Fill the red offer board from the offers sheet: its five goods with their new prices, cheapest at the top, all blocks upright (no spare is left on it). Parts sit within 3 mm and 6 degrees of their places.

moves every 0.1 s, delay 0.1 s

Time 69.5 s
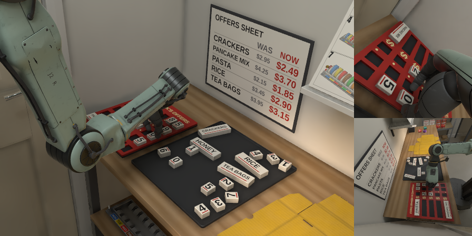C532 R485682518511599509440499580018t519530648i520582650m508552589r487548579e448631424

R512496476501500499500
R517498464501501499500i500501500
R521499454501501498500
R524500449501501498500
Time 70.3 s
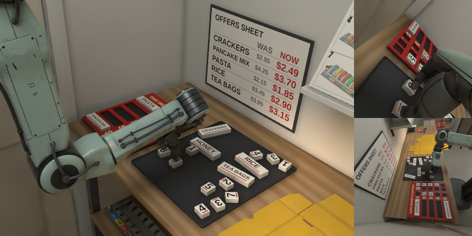C532 R500680485515598514442497581024t519526648i520586650m508552589r487548579e440633410

R525501446500501498500
R526501446500501498500
R526501447500501498500
R526501449500502498500
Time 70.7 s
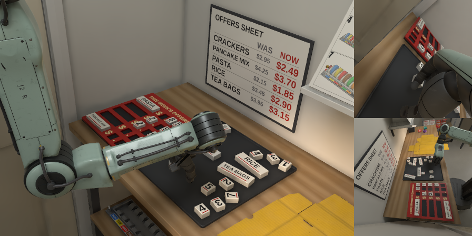C532 R510680460518597516443497582024t519526648i520586650m508552589r487548579e438633408

R523501453499502498500
R519502459499501498500
R515502470
R510503481499500499500
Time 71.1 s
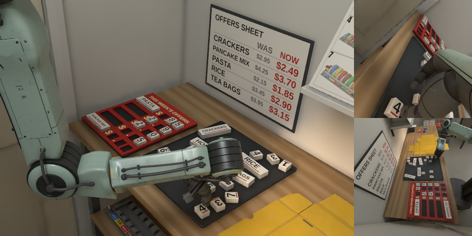C532 R519681439521596518445497583024t519526648i520586650m508552589r487548579e442633406

R505503490
hold
hold
hold
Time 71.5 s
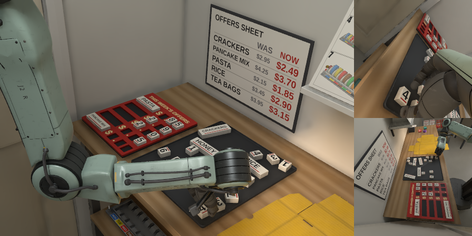C532 R521682434522596517444498583024t519526648i520586650m508552589r487548579e445633406

R498505505
R497511509
R497514507
R499514502t500502500
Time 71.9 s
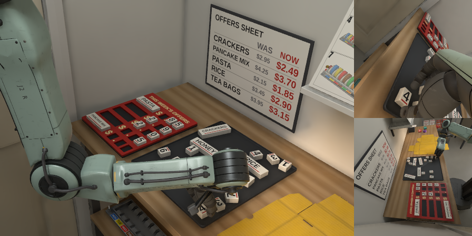C532 R521684436522596517444498583024t519526648i520586650m508552589r487548579e444633406

R500509500t500505500i500496500
R500503499i500493500
Rt500504500i500495500
R500499500t500503500i500496500
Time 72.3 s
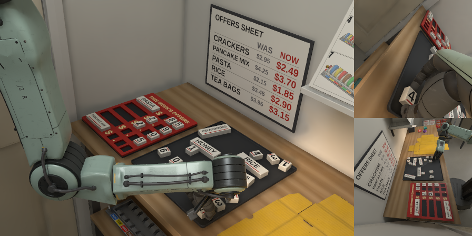C532 R520688436522596517445498583018t519530648i520583650m508552589r487548579e443633406

R500496501t500501500i500499500
R500492500m500500498r500500498
R500487500
R500483501500501500500t500503500i500498500m500500498r500500498
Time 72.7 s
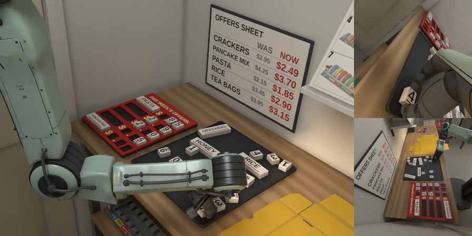C532 R520686436522596517444498583017t519530649i520582650m508552588r487548578e443633406

R497486507500503500500m500500498
R494492515500506500500r500500499
R489496529500513500500i500497499
R485497541500518500500
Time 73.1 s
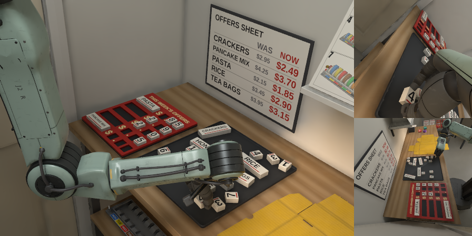C532 R519681440523596515449498586017t519531649i520582650m508553586r487548577e441633406

R482499545501519500500
R483499544501519499500
R484500542501518499500
R486500539502517499500
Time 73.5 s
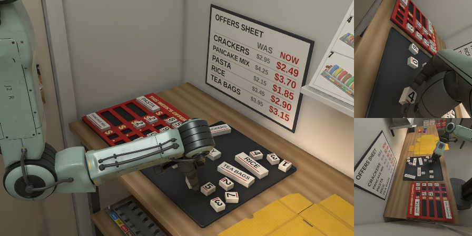C532 R513680459526596507475500597017t519531649i520581650m508553586r487548577e428633405

R486500537502517499500
R486500537502516500500
R486500537501516500500
R487500537501516499500
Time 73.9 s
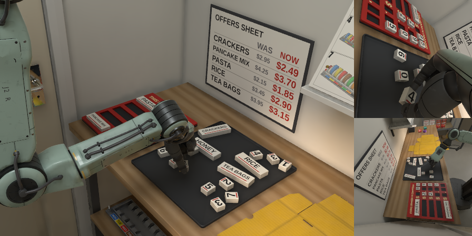C532 R508680475527596500501499600017t519531649i520581650m508553586r487548577e424633401

R487499537502515499500
R487499537501515500500
R487500537501516500500
R487500537501516499500
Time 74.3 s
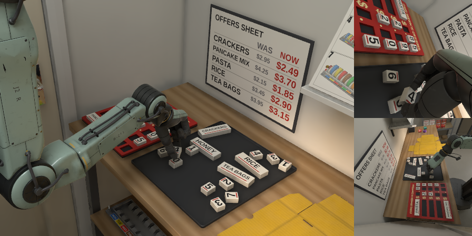C532 R502680494526596493529499596017t519531649i520581650m508553586r487548577e430633402

R487500537501515499500
R486500540501517500500
R485500543501518500500
R484499545501519500500
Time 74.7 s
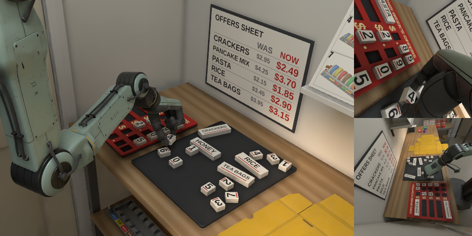C532 R497680509525596487550499587017t519531649i520581650m508553586r487548577e435633410

R484500546500520500500
R485502544500519500500
R488503534501514500500
R492503520501508500500
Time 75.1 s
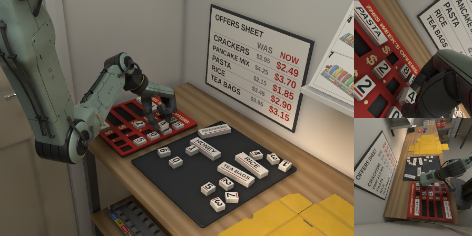C532 R491681529521596480573498568017t519531649i520581650m508553586r487548577e440630433

R496502508501504500500
hold
R500500500
hold
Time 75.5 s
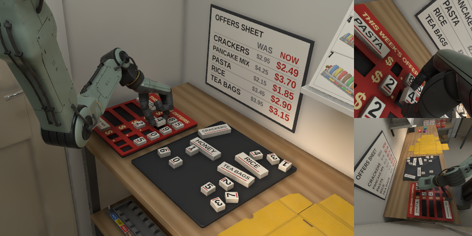C532 R489682534519596480579497562017t519531649i520581650m508553586r487548577e440628439

R500501500500500501500
R500505500500500502500
R501509500499501502500
R501509500
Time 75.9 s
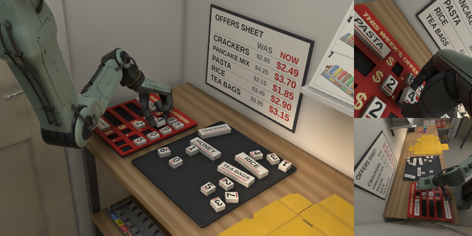C532 R489683534518596480579499562017t519531649i520581650m508553586r487548577e440628439

R500507500500500501500
hold
hold
Rt501502499i500499500
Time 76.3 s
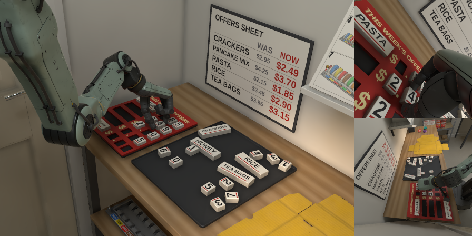C532 R489686534516596479579500561017t519531649i520581650m508553586r487548577e441627440

Rt500501500
R500501500t500499500i500501500
hold
Rt500499500i500501500
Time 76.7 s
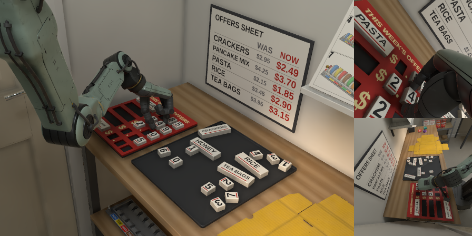C532 R489686534516596479579500561017t519530649i520581650m508553586r487548577e441627440

Rt500498500i500502500
Rt500496500i499503500
Ri499504500
Rt500497500
Ri499504500
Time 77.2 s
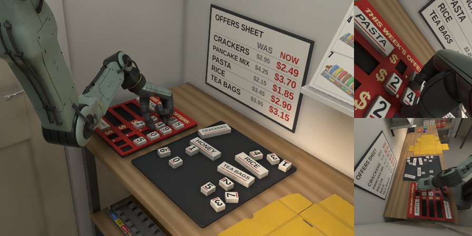C532 R489686534516596479579500561021t519527649i520583650m508553586r487548577e441627440

Rt500498500i499505500
R500500500t500499500
R500498499i499505500
R500492500i499505501
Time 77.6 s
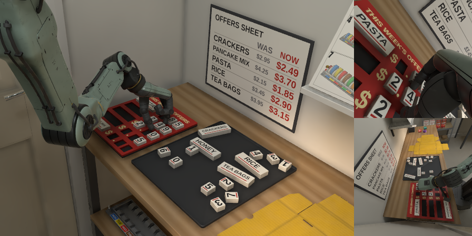C532 R489686534516596479579500561024t519525649i520585649m508553586r487548577e441627440

R500487499t501502500i500501501m499500504r500500503
R501489494501501501500t501504499i500499500m499500503
R502494486502502502500m500500501r500500501
R504496474505504503500i500498500m500500498r500500498
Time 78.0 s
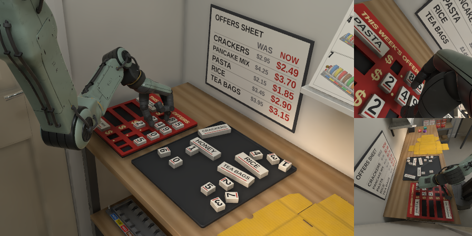C532 R489681532515597480580500561022t519528648i520587650m508552588r487548579e440628439

R506497461507507504500t500499500i500500501m500500501r500500501
R507499452508508505500t500499500i500499500m500500501r500500501
R508500448509508505500t500501500i500498499m500501500r500500499
R507501452508508505500t500499501i500498500m500500501r500500501
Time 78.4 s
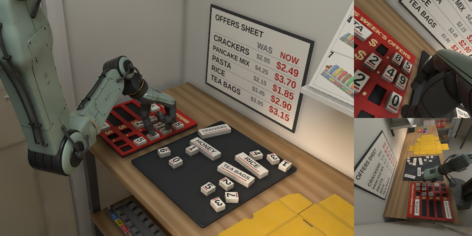C532 R491681515507599491585499552021t519528648i520586650m508552588r487548579e438632422

R506502460507507504500i500499500r500500501
R504503472505505502500m500500502
R503504482503503501500
R501503492
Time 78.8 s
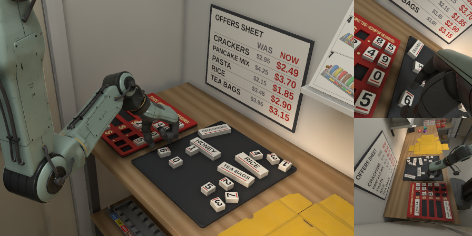C532 R492681499502600501590498544022t519527649i520585650m508552589r487548580e432633404

hold
hold
R506506501
R510512502500501500500
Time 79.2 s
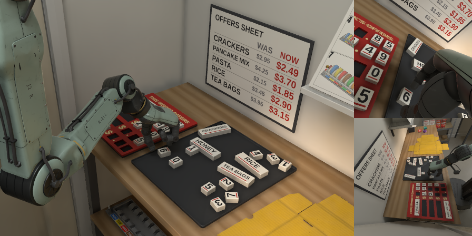C532 R492682498502600501590498544022t519527649i520585650m508552590r487548580e431633401

R507514501
R502514500500500500500t500503500i500499500
R500510500t500506500i500495500
Rt500506500
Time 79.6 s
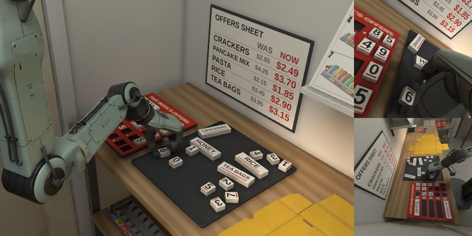C532 R495688498502600501590498543020t519529649i520585650m508552590r487548580e432633403

Rt500505500i500495500
R500498499t500503499i500498499
R500495500t500502499m500500498r500500498
R500492500m500500497
